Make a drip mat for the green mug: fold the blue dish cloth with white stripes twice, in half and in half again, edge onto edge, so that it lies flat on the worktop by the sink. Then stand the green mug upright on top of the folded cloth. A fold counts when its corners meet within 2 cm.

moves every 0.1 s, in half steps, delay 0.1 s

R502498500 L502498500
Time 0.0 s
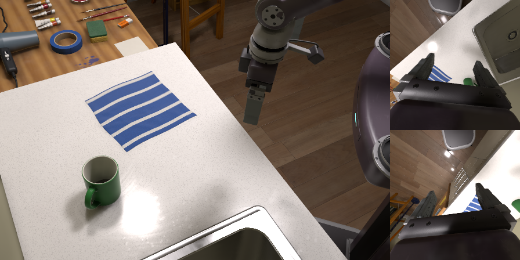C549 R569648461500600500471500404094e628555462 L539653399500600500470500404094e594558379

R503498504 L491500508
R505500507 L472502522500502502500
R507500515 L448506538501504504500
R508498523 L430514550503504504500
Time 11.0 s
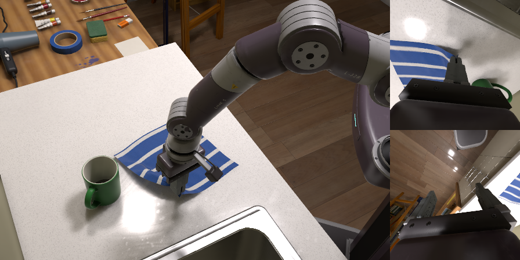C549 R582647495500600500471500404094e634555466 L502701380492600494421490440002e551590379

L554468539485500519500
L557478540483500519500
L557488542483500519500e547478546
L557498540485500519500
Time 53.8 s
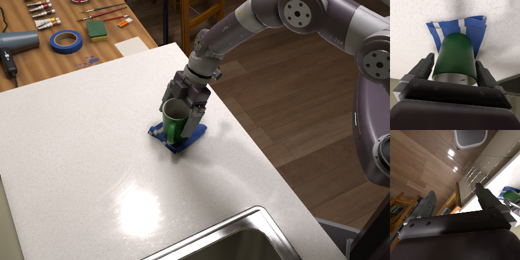C549 R582647495500600500471500404094e634554466 L497699429465591477556500417094e559597413

L534402518
L534400518
L527412515
L518432511
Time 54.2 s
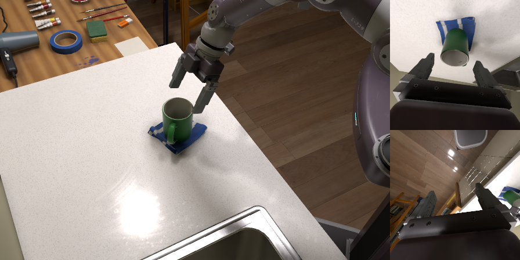C549 R582647495500600500471500404094e634554466 L504679434464590477556501417094e568584411

L511456504
hold
L502494498
hold
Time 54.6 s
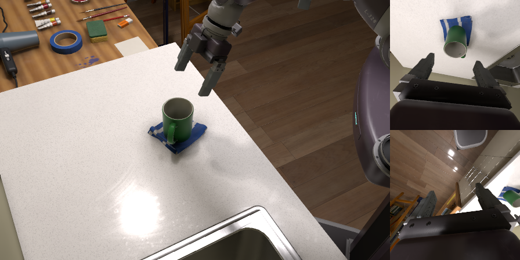C549 R582647495500600500471500404094e634555466 L506672435465591477556500417094e570582410

hold
hold
hold
hold
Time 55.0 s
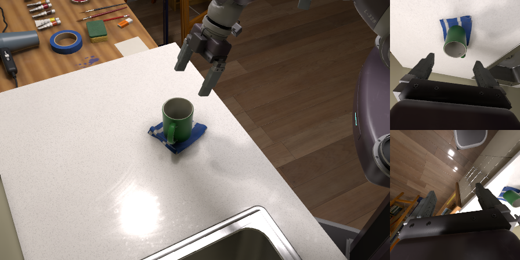C549 R582647495500600500471500404094e634554466 L506672435465591477556500417094e570582410

hold
hold
hold
hold
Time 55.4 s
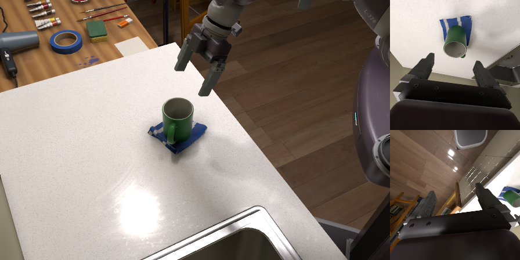C549 R582647495500600500471500404094e634554466 L506672435465591476556500417094e570582410

done
